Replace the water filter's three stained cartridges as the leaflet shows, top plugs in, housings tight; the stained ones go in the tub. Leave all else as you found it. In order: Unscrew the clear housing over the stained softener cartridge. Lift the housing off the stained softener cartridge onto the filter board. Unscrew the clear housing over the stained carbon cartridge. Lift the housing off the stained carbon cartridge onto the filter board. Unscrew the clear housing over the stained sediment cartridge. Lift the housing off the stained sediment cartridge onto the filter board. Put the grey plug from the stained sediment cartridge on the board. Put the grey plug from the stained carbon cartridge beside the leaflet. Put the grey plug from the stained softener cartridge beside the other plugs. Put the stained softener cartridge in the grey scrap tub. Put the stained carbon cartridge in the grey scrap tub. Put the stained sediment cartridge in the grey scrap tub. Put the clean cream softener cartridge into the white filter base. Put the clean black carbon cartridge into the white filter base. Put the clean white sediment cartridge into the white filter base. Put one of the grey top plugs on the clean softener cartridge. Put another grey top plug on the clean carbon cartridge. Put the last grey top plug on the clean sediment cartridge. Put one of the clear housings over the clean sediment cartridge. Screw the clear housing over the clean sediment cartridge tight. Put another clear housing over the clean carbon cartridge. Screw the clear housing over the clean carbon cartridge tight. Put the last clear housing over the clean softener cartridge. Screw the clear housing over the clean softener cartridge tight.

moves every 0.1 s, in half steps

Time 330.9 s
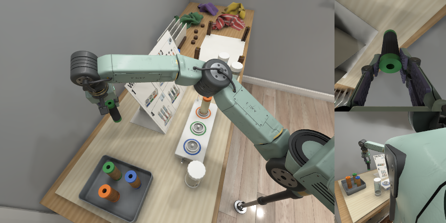C554 R443624350491595529404500471036e533588346

R585482427499496498500
R592484433499496498500
R599486446498496497500
R606490458498496497500
R610496473498496497500e577490540
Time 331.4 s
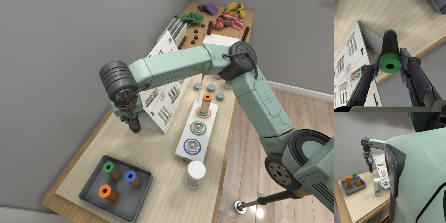C554 R468621335489595529406499467036e552580356

R611498485499496498500e583496541
R614500495499496498500
R615502504
R617504513498498497500
R616506518498496497500
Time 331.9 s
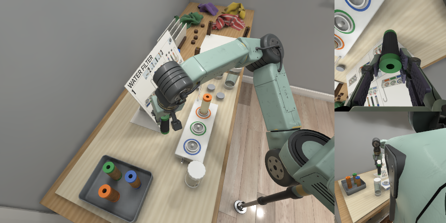C554 R498621335488595528407499463036e576580366

R612506523
R610506527500498497500
R610508530500498497500
R606508531499498498500
R586508528e596526498
